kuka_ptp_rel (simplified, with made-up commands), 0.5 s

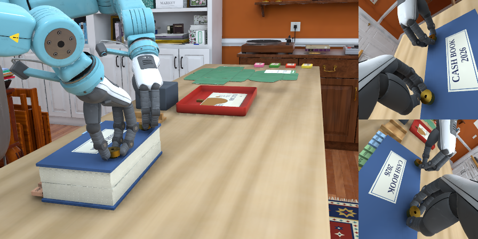R joints 108 36 -105 90 112 -45 -26, 551 -89 87, 0 0 -100, 33 95 0, 15, tips 15 32 124, 24 63 125, 5 62 125. L joints 115 33 -114 96 96 -35 8, 556 70 90, 1 -1 -100, -58 81 -2, 0, tips 5 -48 117, 23 -57 124, 7 -57 123. Torso joints 254. Base. Camera 835 -639 309, -27 92 -27, 96 28 -2

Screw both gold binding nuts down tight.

R: PTP_REL {A1 0.05, A2 -0.02, A3 0.02, A4 0.00, A5 0.01, A6 -0.04, A7 0.02}
R: GRIP(0.1)
L: PTP_REL {A1 -1.05, A2 -0.24, A3 0.94, A4 -1.91, A5 5.01, A6 -0.72, A7 -8.27}
L: GRIP(0.1)
L: SET_thumb({thumb_x 5.3, thumb_y 4.4, thumb_z 3.8})
L: SET_index({index_x 1.2, index_y -3.6, index_z 3.3})
L: SET_middle({middle_x -0.5, middle_y 3.5, middle_z -0.8})
SET_base({forward 0.0, left -0.3, turn_left -0.03})
